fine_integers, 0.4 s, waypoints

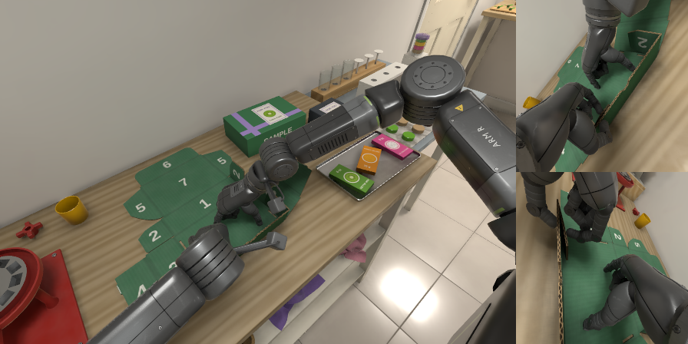R 522 -12 14, 1 0 -100, 54 84 1, 67, tips 15 -10 123, 15 101 125, 6 44 74, -10 40 66, -22 39 60. L 442 74 51, 0 0 -100, -92 38 0, 6, tips 18 -31 106, 19 -58 107, 6 -45 63, -10 -42 56, -22 -42 51. Base. Camera 167 178 585, 57 -43 -70, -63 -77 -4
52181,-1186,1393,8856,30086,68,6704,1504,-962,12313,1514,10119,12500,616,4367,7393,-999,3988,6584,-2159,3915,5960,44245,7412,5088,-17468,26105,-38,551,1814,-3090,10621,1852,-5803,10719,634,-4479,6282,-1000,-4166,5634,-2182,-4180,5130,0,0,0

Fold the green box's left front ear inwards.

51932,-1440,-188,8836,30221,-561,5204,1414,-432,12403,1714,8819,12799,617,4345,7394,-1002,3991,6568,-2095,3921,5883,44543,7463,5786,-17458,26142,29,864,1827,-2813,10699,1859,-5993,10683,634,-4480,6271,-946,-4176,5630,-2151,-4188,5125,-4,0,-2
